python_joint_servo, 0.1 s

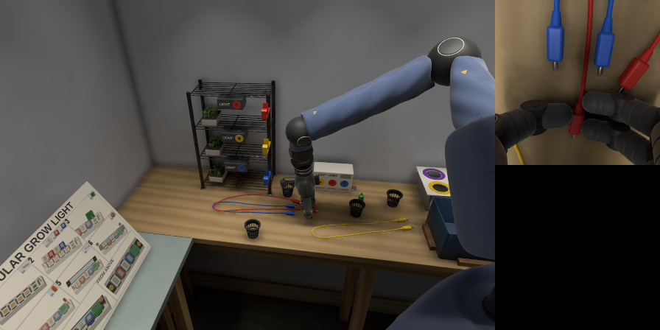R joints 120 23 -130 105 -66 21 -167, 738 -160 3, -6 -14 -99, 89 -46 1, 8, tips 0 -16 159, 15 14 159, -15 15 160. Torso joints 577. Base. Camera -54 334 820, 79 -27 -55, -35 -94 -5
arm.servo_j([2.088, 0.400, -2.269, 1.838, -1.150, 0.363, -2.914])
arm.gripper.move(0.008)
arm.move_thumb(0.000, -0.016, 0.159)
arm.move_index(0.015, 0.014, 0.159)
arm.move_middle(-0.015, 0.015, 0.160)
torso.move(0.577)
base.move(0.000, 0.000, 0.000)

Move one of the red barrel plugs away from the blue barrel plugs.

arm.servo_j([2.086, 0.398, -2.271, 1.836, -1.151, 0.365, -2.917])
arm.gripper.move(0.010)
arm.move_thumb(0.000, -0.019, 0.159)
arm.move_index(0.015, 0.011, 0.161)
arm.move_middle(-0.015, 0.016, 0.161)
